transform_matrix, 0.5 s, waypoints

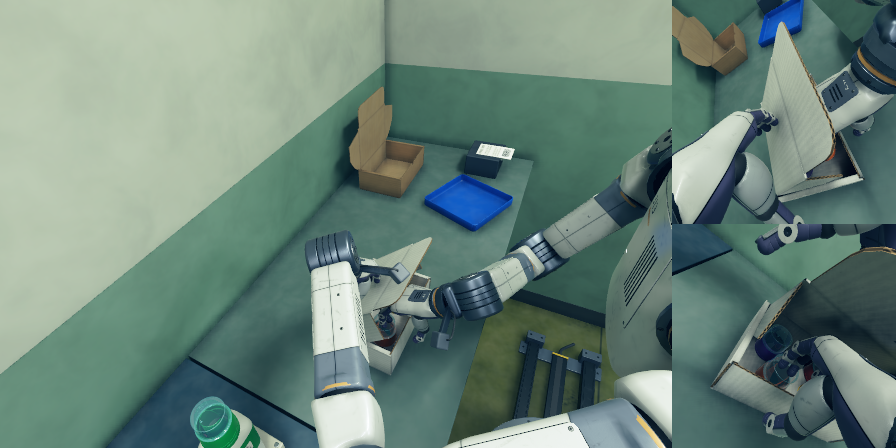R 453 51 850, 15 0 -99, 99 -8 14, 56, tips 15 10 124, 24 83 125, 6 80 124, -10 41 66, -21 39 60. L 519 87 945, -4 13 -99, -16 98 13, 96, tips 15 25 116, 21 -119 116, 4 -120 117, -12 -120 113, -28 -116 93. Base. Camera 283 508 1564, 43 -64 -64, -87 -49 -9
right matrix: 0.084 0.986 0.145 0.453 0.996 -0.085 -0.004 0.051 0.008 0.145 -0.989 0.850; gripper: 0.056; thumb: 0.015 0.010 0.124; index: 0.024 0.083 0.125; middle: 0.006 0.080 0.124; ring: -0.010 0.041 0.066; little: -0.021 0.039 0.060
left matrix: -0.986 -0.160 -0.040 0.519 -0.164 0.978 0.128 0.087 0.019 0.132 -0.991 0.945; gripper: 0.096; thumb: 0.015 0.025 0.116; index: 0.021 -0.119 0.116; middle: 0.004 -0.120 0.117; ring: -0.012 -0.120 0.113; little: -0.028 -0.116 0.093
base: 0.000 0.000 0.000

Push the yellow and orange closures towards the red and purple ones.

right matrix: 0.071 0.988 0.136 0.443 0.997 -0.072 -0.003 0.044 0.007 0.136 -0.991 0.859; gripper: 0.060; middle: 0.007 0.086 0.126; little: -0.021 0.040 0.060
left matrix: -0.987 -0.158 -0.041 0.520 -0.162 0.978 0.128 0.087 0.020 0.133 -0.991 0.944; thumb: 0.015 0.025 0.115; index: 0.022 -0.118 0.116; middle: 0.004 -0.119 0.117; ring: -0.013 -0.120 0.113
